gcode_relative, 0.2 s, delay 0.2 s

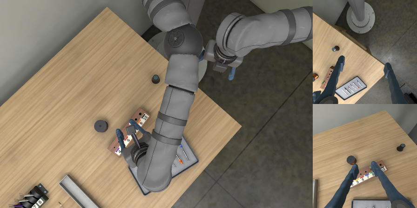R 557 -353 1002, -56 -31 -77, -45 89 -3, 40. L 414 -36 1063, 0 0 -100, 43 90 0, 124. Camera 615 -260 1785, -16 3 -99, 17 98 0

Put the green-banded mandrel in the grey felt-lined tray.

T1 G91 G1 X0.5 Y0.2 Z-2.0 A0.0 B0.1 C0.3 S40.4
T2 G91 G1 X0.0 Y0.1 Z0.0
